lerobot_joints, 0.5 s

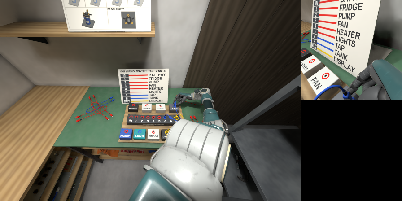R joints -22 40 61 54 97 -84 -33, 241 -601 887, 31 69 -66, 91 -42 -1, 0, tips 15 36 124, 16 57 126, 7 45 62, -10 43 56, -22 42 51. Torso joints 802. Base. Head -54 49. Camera 96 -69 1520, 39 -52 -76, -80 -59 0
{"j1.pos": -21.8, "j2.pos": 40.4, "j3.pos": 60.8, "j4.pos": 53.9, "j5.pos": 96.6, "j6.pos": -84.4, "j7.pos": -33.3, "grip.pos": 0, "thumb_x.pos": 15.4, "thumb_y.pos": 35.8, "thumb_z.pos": 124.2, "index_x.pos": 16.1, "index_y.pos": 57.4, "index_z.pos": 125.5, "middle_x.pos": 6.8, "middle_y.pos": 44.9, "middle_z.pos": 62.2, "ring_x.pos": -10.1, "ring_y.pos": 42.6, "ring_z.pos": 56.0, "little_x.pos": -21.7, "little_y.pos": 41.6, "little_z.pos": 51.1, "t1.pos": 801.8, "forward.pos": 0.0, "left.pos": 0.0, "turn_left.pos": 0.0, "pan.pos": -53.6, "tilt.pos": 49.1}

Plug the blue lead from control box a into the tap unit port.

{"j1.pos": -21.1, "j2.pos": 40.4, "j3.pos": 60.1, "j4.pos": 52.3, "j5.pos": 96.3, "j6.pos": -84.2, "j7.pos": -34.5, "grip.pos": 0, "thumb_x.pos": 18.4, "thumb_y.pos": 61.3, "thumb_z.pos": 114.1, "index_x.pos": 21.0, "index_y.pos": 31.5, "index_z.pos": 113.3, "middle_x.pos": 6.7, "middle_y.pos": 44.9, "middle_z.pos": 62.2, "ring_x.pos": -10.6, "ring_y.pos": 42.1, "ring_z.pos": 56.4, "little_x.pos": -21.0, "little_y.pos": 40.8, "little_z.pos": 51.9, "t1.pos": 801.6, "forward.pos": 0.0, "left.pos": 0.0, "turn_left.pos": 0.0, "pan.pos": -53.5, "tilt.pos": 49.1}
